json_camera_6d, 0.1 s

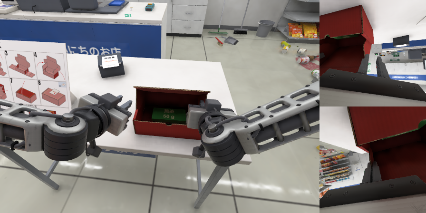R 136 -6 479, 10 -36 93, -99 -11 7, 2. L -106 -14 453, 25 -31 92, -88 -46 8, 22. Base. Head 6 45. Camera 1262, 0 -71 -71
{"right": {"position": [0.136, -0.006, 0.479], "rotation": [-0.076, 0.926, 0.370, -0.992, -0.108, 0.068], "gripper": 0.002}, "left": {"position": [-0.106, -0.014, 0.453], "rotation": [-0.394, 0.832, 0.392, -0.884, -0.459, 0.085], "gripper": 0.022}, "base": [0.000, 0.000, 0.000], "head": [0.104, 0.787]}

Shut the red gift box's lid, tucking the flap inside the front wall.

{"right": {"position": [0.137, -0.003, 0.483], "rotation": [-0.075, 0.935, 0.346, -0.992, -0.105, 0.067], "gripper": 0.000}, "left": {"position": [-0.117, -0.023, 0.448], "rotation": [-0.605, 0.678, 0.418, -0.719, -0.690, 0.080], "gripper": 0.030}, "base": [0.000, 0.000, 0.000], "head": [0.103, 0.787]}
